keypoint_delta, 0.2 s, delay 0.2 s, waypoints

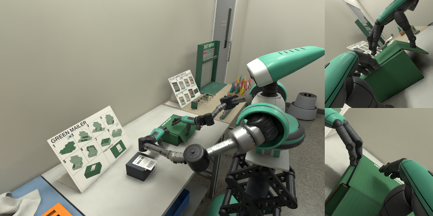R 112 670 1061, -40 88 25, -76 -47 45, 96, tips 14 -11 122, 21 106 124, 4 106 125, -12 107 121, -28 104 102. L 10 698 995, 33 76 56, -40 65 -64, 77, tips 15 -1 124, 20 -92 125, 3 -94 125, -12 -93 121, -27 -92 108. Base. Camera 758, 0 43 90, 100 1 0

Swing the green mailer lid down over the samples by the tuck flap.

R499508501506499498504504499t502504501i500500500m500500500r500500500l500500500 L500517504502496494492522482t499500500i501513501m502527495r500499500l499498499 B500500500
